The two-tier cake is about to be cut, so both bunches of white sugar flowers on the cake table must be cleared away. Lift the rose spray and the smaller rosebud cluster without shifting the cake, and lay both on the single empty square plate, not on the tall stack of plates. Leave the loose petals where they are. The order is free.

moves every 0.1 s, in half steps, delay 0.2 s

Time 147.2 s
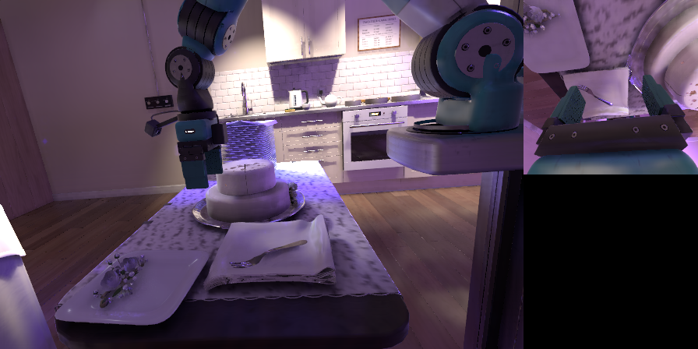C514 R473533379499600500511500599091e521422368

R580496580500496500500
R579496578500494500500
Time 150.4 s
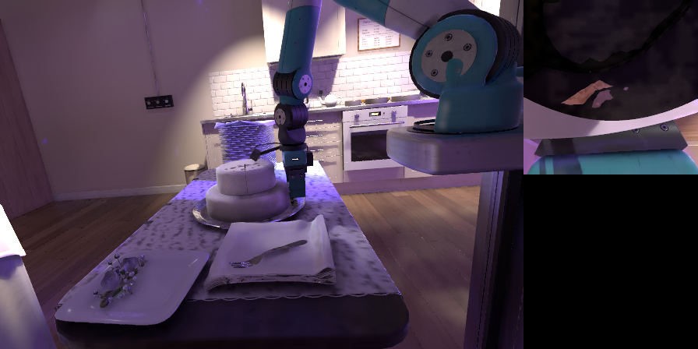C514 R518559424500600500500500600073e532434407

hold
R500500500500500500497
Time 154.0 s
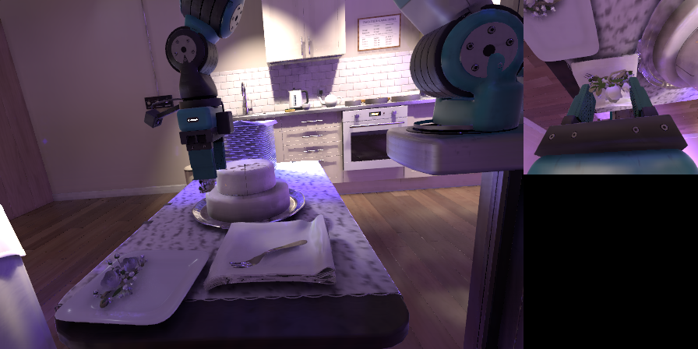C514 R474529367501600500512499599055e525418362

R437532421499504503500
R448546436499504503500
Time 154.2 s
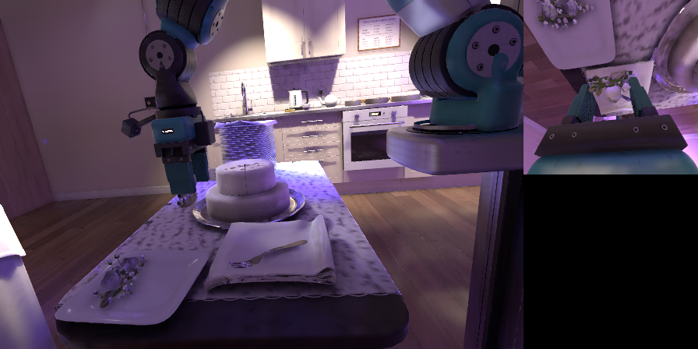C514 R467531358501600500514500599055e519422357

R460560452500504500500
R475566471
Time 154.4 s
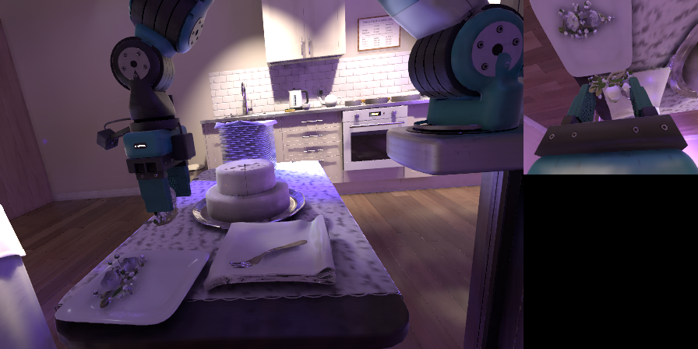C514 R460536348500600500516500599055e512428351

R489558486
R499532498499500503500
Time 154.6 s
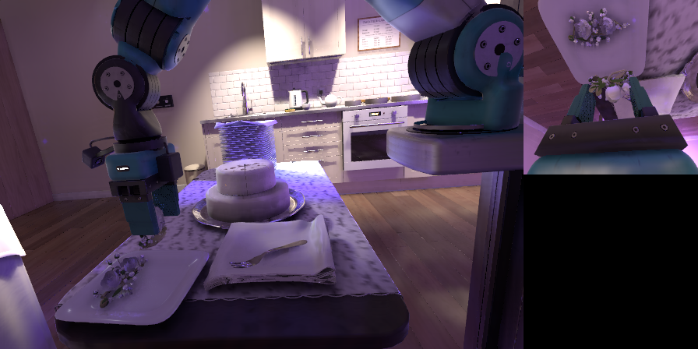C514 R457542345501600500517499599055e509431350

hold
hold
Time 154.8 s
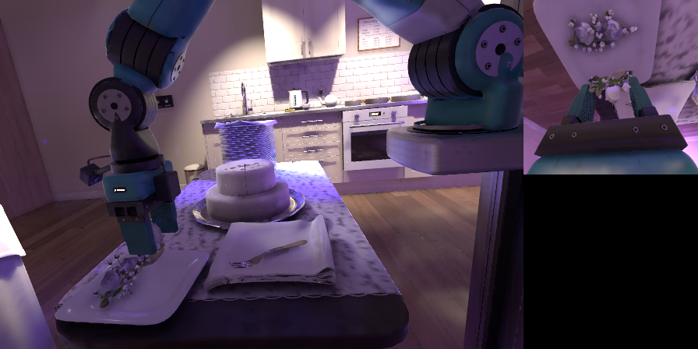C514 R456547344501600500517500599055e505436349

hold
R500516500
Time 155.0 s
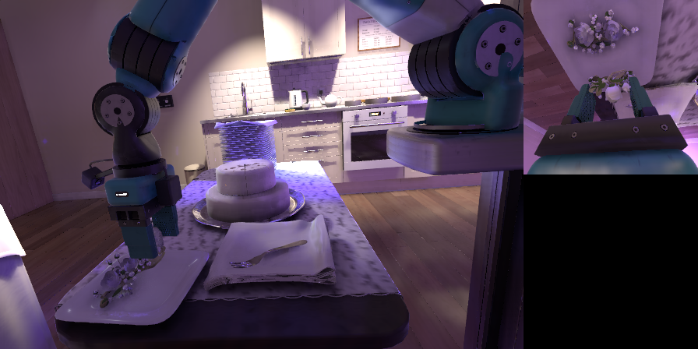C514 R456548344500600500517500599055e505437349

R500530500
R498538501
R500532500
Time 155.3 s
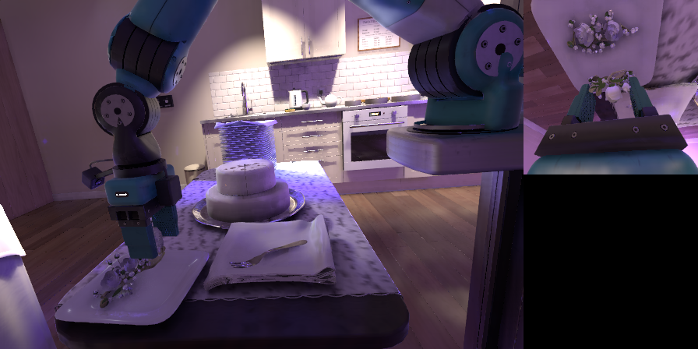C514 R456550344500600500517500599055e503439348

R500528500
R500520500
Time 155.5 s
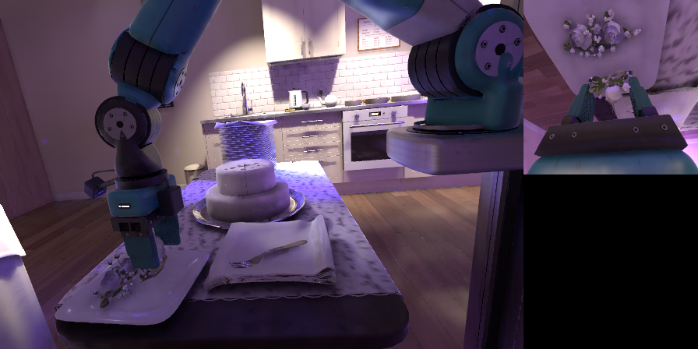C514 R456553344500600500517500599055e502440348

R500512500
R500506500500500500533
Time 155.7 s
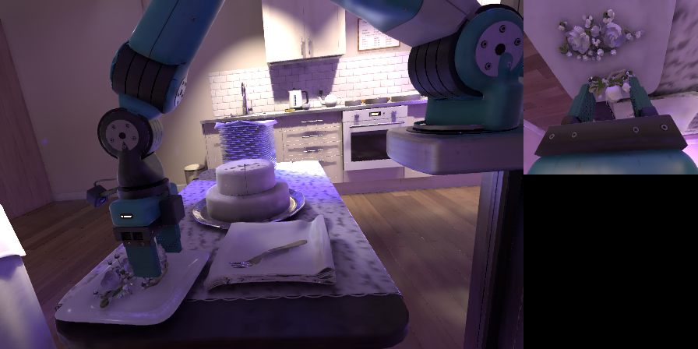C514 R456556344500600500517500599055e501442348

R500504500
R500502500
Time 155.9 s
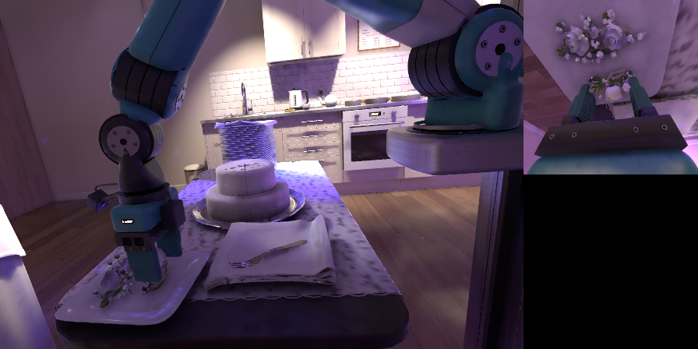C514 R456557344500600500517500599055e500443348

hold
hold
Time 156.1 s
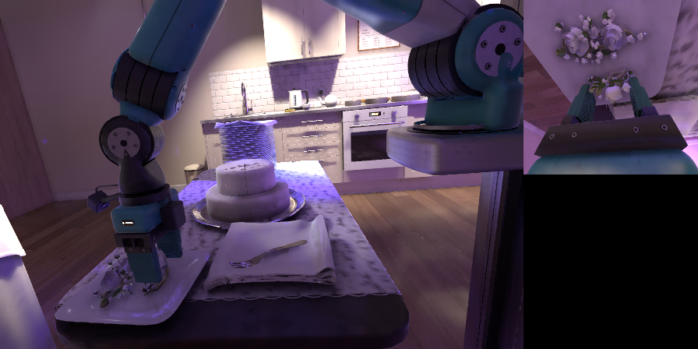C514 R456558344500600500517500599055e500443348

hold
hold
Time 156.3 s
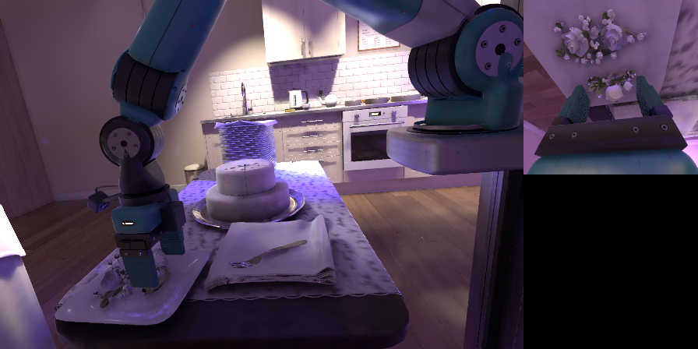C514 R456558344500600500517500599085e500443348

hold
R500480500
R500456500
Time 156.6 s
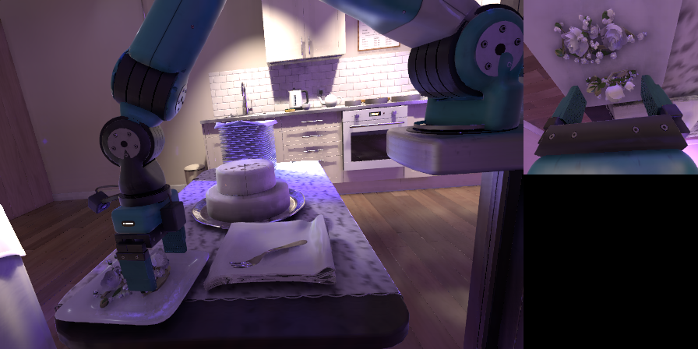C514 R456558344500600500517500599088e500443348

R500434500
R500420500
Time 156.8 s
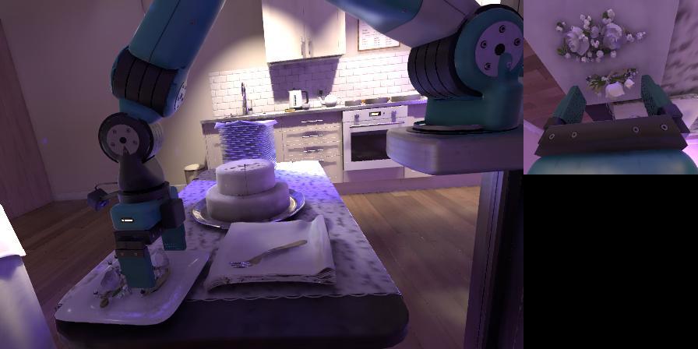C514 R456555344500600500517500599088e500442348

R500406500
R500398500
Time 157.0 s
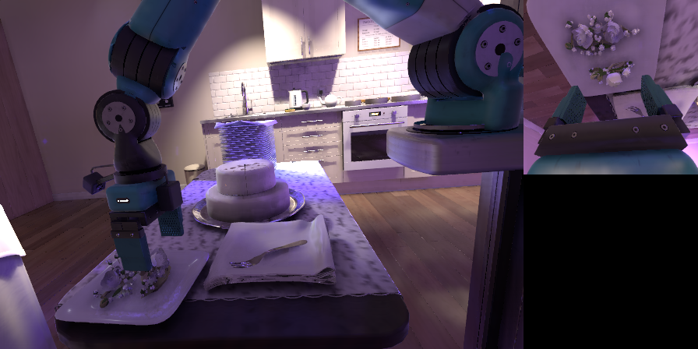C514 R456548344500600500517500599088e504438349

R500412500
R500428500
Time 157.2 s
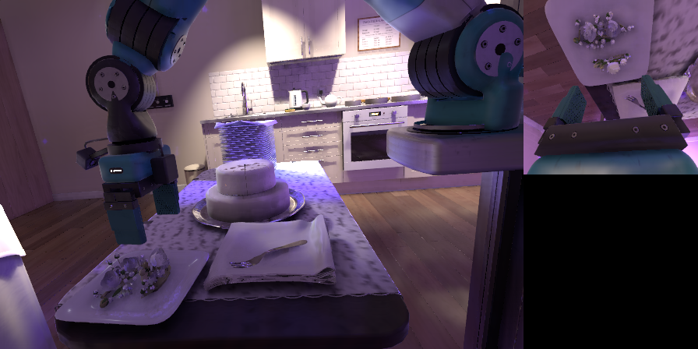C514 R456538344500600500517500599088e508432349

R500460500
hold
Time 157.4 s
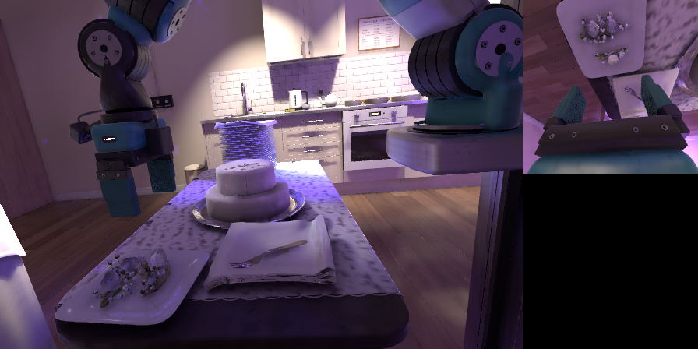C514 R456527344500600500517500599088e515426350

hold
hold
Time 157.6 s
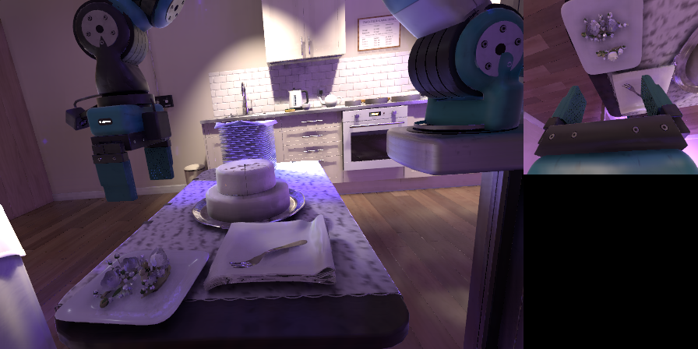C514 R456525344500600500517500599088e516425350

hold
hold
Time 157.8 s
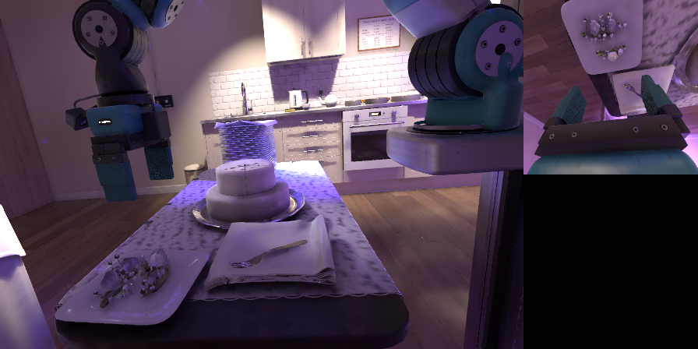C514 R456525344500600500517500599088e516425350

hold
hold
